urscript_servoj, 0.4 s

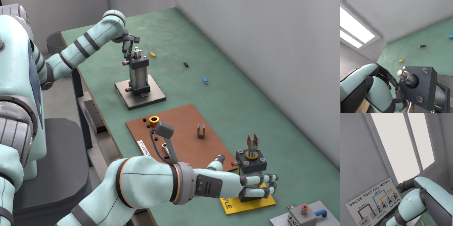R joints -26 77 43 129 70 -52 124, 410 -418 491, 72 57 -39, 63 -77 4, 81, tips 13 -10 103, 18 89 104, 3 90 105. L joints 2 27 23 108 37 -115 84, 359 535 163, 0 0 -100, -42 -91 0, 4, tips 16 -26 90, 15 -50 91, 6 -37 59. Torso joints 426. Base. Camera 161 -938 1066, 18 76 -62, 97 -25 -3
servoj([-0.4506, 1.3478, 0.7440, 2.2578, 1.2176, -0.9054, 2.1631]) # right
rq_move(0) # right
set_thumb([0.013, -0.010, 0.103]) # right
set_index([0.018, 0.089, 0.104]) # right
set_middle([0.003, 0.090, 0.105]) # right
servoj([0.0416, 0.4770, 0.3941, 1.8842, 0.6425, -2.0069, 1.4579]) # left
rq_move(241) # left
set_thumb([0.016, -0.026, 0.090]) # left
set_index([0.015, -0.050, 0.091]) # left
set_middle([0.006, -0.037, 0.059]) # left
set_torso([0.426])
set_base([0.000, 0.000, 0.0000])

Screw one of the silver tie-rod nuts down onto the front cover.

servoj([-0.4507, 1.3478, 0.7445, 2.2589, 1.2174, -0.9064, 2.1642]) # right
rq_move(255) # left
set_thumb([0.014, -0.035, 0.087]) # left
set_index([0.017, -0.041, 0.088]) # left
set_middle([0.006, -0.037, 0.058]) # left
